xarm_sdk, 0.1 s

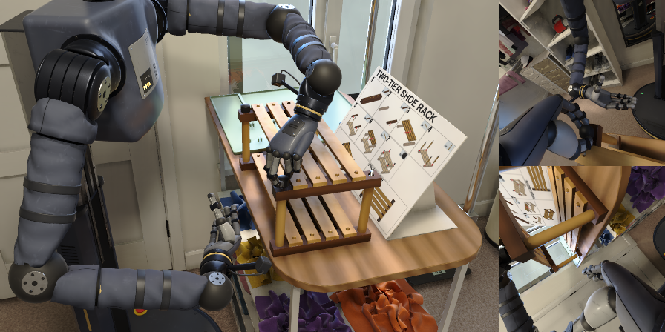R 290 -99 129, -30 77 56, 24 63 -74, 96, tips 15 -12 123, 21 106 124, 4 106 125, -13 107 122, -28 104 102. L 420 -93 209, 0 0 -100, 57 82 0, 19, tips 15 -28 125, 24 -61 125, 7 -62 125, -10 -43 56, -22 -42 51. Base. Camera 461 -967 806, -11 83 -55, 99 12 -1
right.set_servo_cartesian([289.9, -98.6, 129.0, -52.7, -22.0, 5.2])
right.set_gripper_position(850)
right.move_thumb(15.0, -12.1, 123.0)
right.move_index(21.1, 105.7, 124.2)
right.move_middle(4.0, 106.4, 125.3)
right.move_ring(-12.5, 106.7, 121.6)
right.move_little(-28.2, 104.4, 102.2)
left.set_servo_cartesian([419.9, -92.6, 209.0, 179.8, 0.0, 145.2])
left.set_gripper_position(171)
left.move_thumb(15.4, -27.5, 124.7)
left.move_index(23.8, -61.2, 125.3)
left.move_middle(6.8, -62.5, 125.0)
left.move_ring(-10.0, -43.0, 55.5)
left.move_little(-22.0, -42.0, 50.6)
base.move(0.0, 0.0, 0.0)

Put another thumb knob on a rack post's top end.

right.set_servo_cartesian([290.4, -98.8, 128.5, -52.6, -22.0, 5.2])
right.move_thumb(14.9, -12.0, 123.1)
right.move_index(21.1, 105.6, 124.3)
right.move_middle(3.9, 106.3, 125.3)
right.move_ring(-12.6, 106.7, 121.6)
right.move_little(-28.2, 104.3, 102.2)
left.set_servo_cartesian([420.9, -93.2, 204.8, 179.7, -0.5, 116.4])
left.set_gripper_position(38)
left.move_thumb(17.2, -45.9, 119.4)
left.move_index(22.1, -48.9, 120.8)
left.move_middle(6.7, -58.0, 123.7)
left.move_ring(-10.1, -43.2, 55.2)
left.move_little(-21.6, -41.9, 50.7)
base.move(0.3, 0.0, 0.0)
